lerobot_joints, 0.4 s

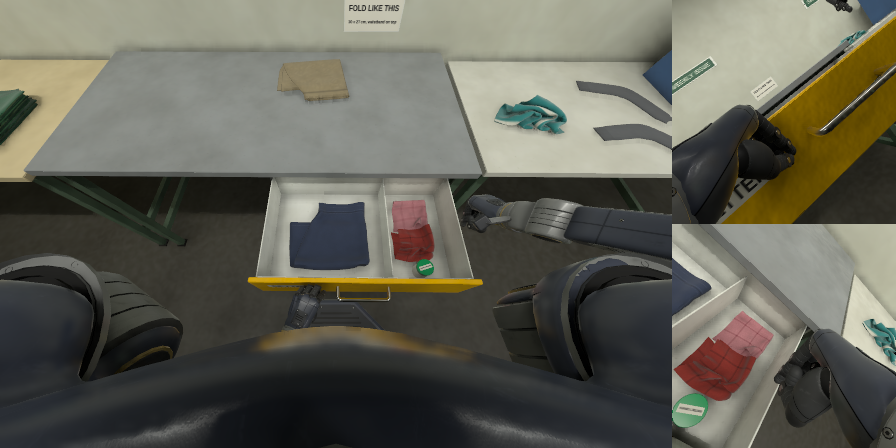R joints 83 104 -137 113 34 -16 68, 370 -368 903, -6 -1 -100, 99 8 -6, 0, tips 21 44 80, 17 48 125, 6 44 75, -10 40 66, -22 38 60. L joints -31 -44 -18 81 30 47 -30, 200 47 754, 60 -27 -75, -69 31 -66, 0, tips 14 -43 124, 22 -52 126, 4 -51 125, -12 -47 120, -27 -53 110. Torso joints 635. Base. Head 0 64. Camera 91 -2 1475, 44 0 -90, 0 -100 0
{"right_j1.pos": 83.1, "right_j2.pos": 103.6, "right_j3.pos": -137.3, "right_j4.pos": 113.2, "right_j5.pos": 34.1, "right_j6.pos": -15.6, "right_j7.pos": 67.7, "right_grip.pos": 0, "right_thumb_x.pos": 20.8, "right_thumb_y.pos": 44.0, "right_thumb_z.pos": 80.2, "right_index_x.pos": 17.3, "right_index_y.pos": 48.1, "right_index_z.pos": 124.6, "right_middle_x.pos": 6.0, "right_middle_y.pos": 43.7, "right_middle_z.pos": 74.6, "right_ring_x.pos": -10.0, "right_ring_y.pos": 40.0, "right_ring_z.pos": 66.1, "right_little_x.pos": -22.5, "right_little_y.pos": 38.5, "right_little_z.pos": 60.0, "left_j1.pos": -30.8, "left_j2.pos": -43.8, "left_j3.pos": -18.0, "left_j4.pos": 80.8, "left_j5.pos": 29.6, "left_j6.pos": 47.4, "left_j7.pos": -29.8, "left_grip.pos": 0, "left_thumb_x.pos": 14.5, "left_thumb_y.pos": -42.8, "left_thumb_z.pos": 124.3, "left_index_x.pos": 22.1, "left_index_y.pos": -51.9, "left_index_z.pos": 126.2, "left_middle_x.pos": 4.3, "left_middle_y.pos": -50.7, "left_middle_z.pos": 125.3, "left_ring_x.pos": -11.9, "left_ring_y.pos": -47.0, "left_ring_z.pos": 120.4, "left_little_x.pos": -27.1, "left_little_y.pos": -53.1, "left_little_z.pos": 109.6, "t1.pos": 635.4, "forward.pos": 0.0, "left.pos": 0.0, "turn_left.pos": 0.0, "pan.pos": 0.0, "tilt.pos": 64.1}

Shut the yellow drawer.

{"right_j1.pos": 83.0, "right_j2.pos": 103.5, "right_j3.pos": -137.3, "right_j4.pos": 113.1, "right_j5.pos": 34.1, "right_j6.pos": -15.7, "right_j7.pos": 67.7, "right_grip.pos": 0, "right_thumb_x.pos": 21.5, "right_thumb_y.pos": 44.3, "right_thumb_z.pos": 80.0, "right_index_x.pos": 16.9, "right_index_y.pos": 48.8, "right_index_z.pos": 124.8, "right_middle_x.pos": 6.0, "right_middle_y.pos": 43.3, "right_middle_z.pos": 74.7, "right_ring_x.pos": -10.0, "right_ring_y.pos": 40.0, "right_ring_z.pos": 65.9, "right_little_x.pos": -22.5, "right_little_y.pos": 38.5, "right_little_z.pos": 60.0, "left_j1.pos": -25.1, "left_j2.pos": -39.7, "left_j3.pos": -18.6, "left_j4.pos": 79.8, "left_j5.pos": 32.4, "left_j6.pos": 46.2, "left_j7.pos": -32.0, "left_grip.pos": 0, "left_thumb_x.pos": 14.7, "left_thumb_y.pos": -45.9, "left_thumb_z.pos": 123.2, "left_index_x.pos": 20.9, "left_index_y.pos": -49.0, "left_index_z.pos": 125.0, "left_middle_x.pos": 3.7, "left_middle_y.pos": -50.9, "left_middle_z.pos": 125.5, "left_ring_x.pos": -12.7, "left_ring_y.pos": -51.1, "left_ring_z.pos": 121.1, "left_little_x.pos": -27.2, "left_little_y.pos": -53.1, "left_little_z.pos": 109.6, "t1.pos": 635.8, "forward.pos": 0.1, "left.pos": 0.0, "turn_left.pos": 0.0, "pan.pos": 0.0, "tilt.pos": 64.1}
